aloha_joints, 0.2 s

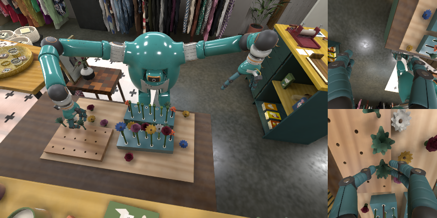R joints 125 96 -109 101 -72 80 38, 464 -417 110, 0 0 -100, -97 23 0, 29, tips 0 -23 145, 12 23 146, -12 24 146. L joints 136 94 -84 91 -66 115 -60, 426 395 324, 0 0 -100, 0 -100 0, 126, tips 0 75 145, 12 -74 147, -12 -74 147. Torso joints 432. Base. Camera 933 -30 823, -61 8 -79, 7 100 5
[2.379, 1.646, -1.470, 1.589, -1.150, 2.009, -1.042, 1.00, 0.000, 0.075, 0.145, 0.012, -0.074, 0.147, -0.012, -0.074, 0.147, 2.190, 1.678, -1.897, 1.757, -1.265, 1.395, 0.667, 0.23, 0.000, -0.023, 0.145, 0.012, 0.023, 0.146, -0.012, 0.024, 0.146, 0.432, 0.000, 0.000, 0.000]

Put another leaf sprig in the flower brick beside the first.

[2.379, 1.646, -1.470, 1.590, -1.150, 2.009, -1.042, 1.00, 0.000, 0.075, 0.145, 0.012, -0.074, 0.147, -0.012, -0.074, 0.147, 2.203, 1.681, -1.886, 1.752, -1.259, 1.420, 0.665, 0.11, 0.000, -0.015, 0.143, 0.012, 0.017, 0.145, -0.012, 0.019, 0.145, 0.432, 0.000, 0.000, 0.000]
